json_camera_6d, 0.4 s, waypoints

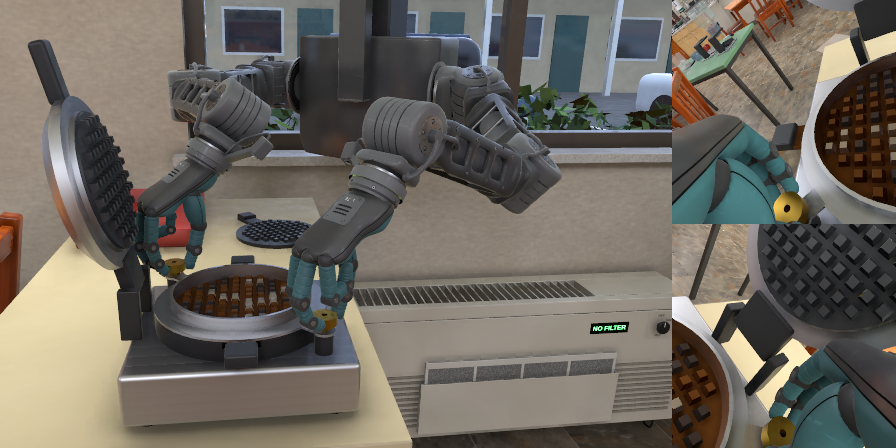R -220 51 822, -2 96 29, -83 14 -53, 22, tips 17 28 125, 24 65 125, 6 65 125, -10 40 62. L -12 99 674, -1 96 29, 72 -19 66, 21, tips 15 -29 124, 24 -65 125, 6 -65 125, -10 -40 61. Base. Camera 1261, 2 -96 -29
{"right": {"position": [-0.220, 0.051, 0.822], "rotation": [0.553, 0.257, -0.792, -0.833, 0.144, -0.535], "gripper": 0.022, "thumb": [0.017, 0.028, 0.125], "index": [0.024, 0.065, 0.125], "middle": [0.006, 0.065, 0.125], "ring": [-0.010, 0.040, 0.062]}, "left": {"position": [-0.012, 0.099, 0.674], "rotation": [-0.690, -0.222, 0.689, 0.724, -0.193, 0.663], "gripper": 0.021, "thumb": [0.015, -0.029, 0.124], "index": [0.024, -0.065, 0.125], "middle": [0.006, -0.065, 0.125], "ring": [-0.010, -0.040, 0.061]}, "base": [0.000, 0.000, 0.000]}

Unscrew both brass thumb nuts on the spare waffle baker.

{"right": {"position": [-0.221, 0.051, 0.822], "rotation": [0.979, 0.075, -0.189, -0.202, 0.286, -0.937], "gripper": 0.007, "thumb": [0.017, 0.052, 0.117], "index": [0.023, 0.054, 0.122], "middle": [0.006, 0.053, 0.120], "ring": [-0.010, 0.041, 0.058]}, "left": {"position": [-0.012, 0.100, 0.673], "rotation": [-0.999, -0.026, 0.023, 0.030, -0.297, 0.955], "gripper": 0.006, "thumb": [0.018, -0.051, 0.117], "index": [0.023, -0.054, 0.122], "middle": [0.006, -0.056, 0.121], "ring": [-0.010, -0.041, 0.058]}, "base": [0.000, 0.000, 0.000]}
